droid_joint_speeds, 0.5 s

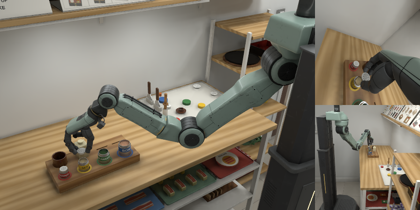R joints -67 40 83 -3 -87 3, 349 669 142, 1 -1 -100, 45 89 -1, 29, tips 20 30 149, 31 77 150, 8 79 150, -13 50 74. Torso joints 638. Base. Camera -670 796 928, 79 -35 -51, -40 -92 2

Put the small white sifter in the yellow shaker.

[0.00, -0.03, -0.04, 0.00, 0.07, 0.00, 0.88, -0.003, 0.000, 0.000, 0.000, 0.000, 0.000, 0.000, 0.000, 0.000, 0.000, 0.000, 0.000, 0.000, 0.000, 0.000, 0.000]
